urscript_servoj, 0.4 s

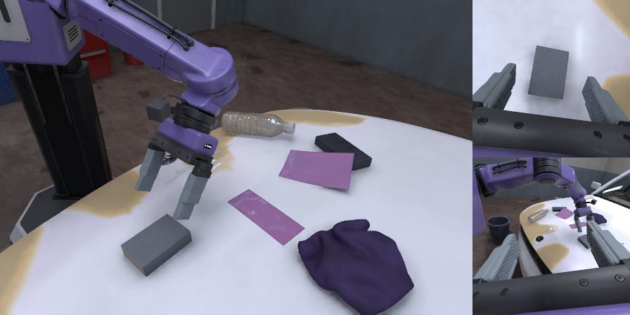R joints 141 41 32 102 62 -83 72, 452 -61 1145, -26 96 -7, 91 27 32, 94. L joints 112 -6 -63 89 132 -99 79, 565 463 924, 50 -35 -80, -71 -69 -15, 94. Torso joints 693. Camera 925 529 1304, -77 10 -63, 6 99 9
servoj([2.4692, 0.7099, 0.5556, 1.7882, 1.0882, -1.4443, 1.2626]) # right
rq_move(0) # right
servoj([1.9583, -0.1044, -1.0999, 1.5576, 2.2973, -1.7319, 1.3785]) # left
rq_move(0) # left
set_torso([0.693])

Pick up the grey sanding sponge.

servoj([2.4687, 0.7089, 0.5564, 1.7863, 1.0888, -1.4450, 1.2642]) # right
servoj([1.8902, -0.1050, -1.0599, 1.5075, 2.3246, -1.6624, 1.3564]) # left
